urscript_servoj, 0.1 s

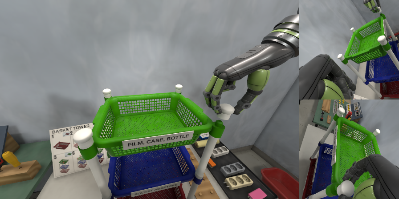R joints 131 62 -74 105 136 -95 -7, 298 -211 601, 0 -1 -100, 34 94 -1, 24, tips 16 25 124, 24 64 125, 6 65 125, -10 43 56, -22 42 51. L joints 117 78 -53 94 134 -100 -13, 297 333 636, 15 -27 -95, -49 82 -30, 0, tips 21 -44 80, 18 -47 124, 6 -44 74, -10 -40 66, -22 -39 59. Torso joints 464. Base. Head -6 26. Camera 113 -9 724, 89 -9 -44, -10 -99 0
servoj([2.2836, 1.0861, -1.2910, 1.8280, 2.3698, -1.6653, -0.1175]) # right
rq_move(190) # right
set_thumb([0.016, 0.025, 0.124]) # right
set_index([0.024, 0.064, 0.125]) # right
set_middle([0.006, 0.065, 0.125]) # right
set_ring([-0.010, 0.043, 0.056]) # right
set_little([-0.022, 0.042, 0.051]) # right
servoj([2.0363, 1.3680, -0.9171, 1.6472, 2.3404, -1.7494, -0.2285]) # left
rq_move(255) # left
set_thumb([0.021, -0.044, 0.080]) # left
set_index([0.018, -0.047, 0.124]) # left
set_middle([0.006, -0.044, 0.074]) # left
set_ring([-0.010, -0.040, 0.066]) # left
set_little([-0.022, -0.039, 0.059]) # left
set_torso([0.464])
set_base([0.000, 0.000, 0.0000])
set_head([-0.1051, 0.4552])

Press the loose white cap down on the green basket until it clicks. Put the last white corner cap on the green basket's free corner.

servoj([2.2838, 1.0868, -1.2903, 1.8357, 2.3705, -1.6606, -0.1120]) # right
rq_move(229) # right
set_thumb([0.017, 0.044, 0.119]) # right
set_index([0.022, 0.057, 0.123]) # right
set_middle([0.006, 0.055, 0.121]) # right
set_ring([-0.010, 0.043, 0.055]) # right
set_little([-0.021, 0.042, 0.051]) # right
set_thumb([0.022, -0.045, 0.081]) # left
set_little([-0.022, -0.038, 0.060]) # left
set_base([0.000, 0.000, -0.0003])
